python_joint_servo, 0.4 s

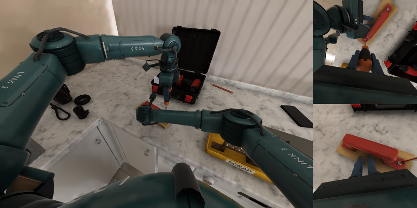R joints 71 -7 -100 72 -149 71 89, 530 137 34, 67 9 -74, 12 -99 -2, 14. L joints 102 17 -99 77 -77 86 144, 517 49 198, 0 -3 -100, 100 -8 0, 32. Torso joints 493. Base. Head 11 43. Camera 109 16 516, 72 15 -68, 20 -98 0
right.servo_j([1.243, -0.131, -1.745, 1.262, -2.607, 1.243, 1.556])
right.gripper.move(0.014)
left.servo_j([1.774, 0.302, -1.728, 1.350, -1.340, 1.494, 2.512])
left.gripper.move(0.032)
torso.move(0.493)
base.move(0.000, 0.000, 0.000)
head.move(0.200, 0.749)

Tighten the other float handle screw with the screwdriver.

right.servo_j([1.236, -0.132, -1.747, 1.250, -2.600, 1.231, 1.552])
left.servo_j([1.784, 0.299, -1.781, 1.355, -1.325, 1.444, 2.826])
left.gripper.move(0.000)
